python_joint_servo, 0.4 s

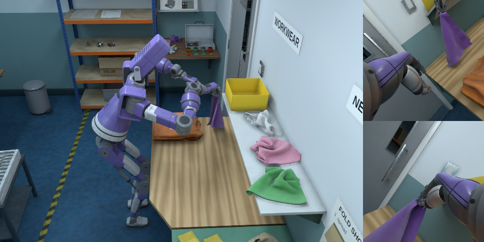R joints 102 32 -68 116 20 -68 63, 599 14 1109, 57 21 -80, 75 27 60, 0, tips 16 39 125, 22 53 126, 7 53 127, -12 47 121. L joints 24 88 -7 120 75 -24 11, 498 294 981, 32 -18 -93, -84 40 -36, 41, tips 16 -19 125, 21 -74 126, 4 -75 125, -13 -75 121. Torso joints 420. Base. Camera 164 -1803 2141, 9 82 -56, 99 -10 1
right.servo_j([1.774, 0.562, -1.196, 2.016, 0.342, -1.179, 1.107])
right.gripper.move(0.000)
right.move_thumb(0.016, 0.039, 0.125)
right.move_index(0.022, 0.053, 0.126)
right.move_middle(0.007, 0.053, 0.127)
right.move_ring(-0.012, 0.047, 0.121)
left.servo_j([0.418, 1.538, -0.123, 2.097, 1.308, -0.423, 0.194])
left.gripper.move(0.041)
left.move_thumb(0.016, -0.019, 0.125)
left.move_index(0.021, -0.074, 0.126)
left.move_middle(0.004, -0.075, 0.125)
left.move_ring(-0.013, -0.075, 0.121)
torso.move(0.420)
base.move(0.000, 0.000, 0.000)

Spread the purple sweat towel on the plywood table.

right.servo_j([1.828, 0.632, -1.116, 2.131, 0.309, -1.167, 1.125])
right.move_thumb(0.021, 0.082, 0.100)
right.move_index(0.018, 0.027, 0.112)
right.move_middle(0.005, 0.038, 0.118)
right.move_ring(-0.012, 0.047, 0.122)
left.servo_j([0.456, 1.705, -0.272, 2.126, 1.477, -0.190, 0.079])
left.move_thumb(0.015, -0.019, 0.125)
left.move_ring(-0.012, -0.075, 0.121)
torso.move(0.418)
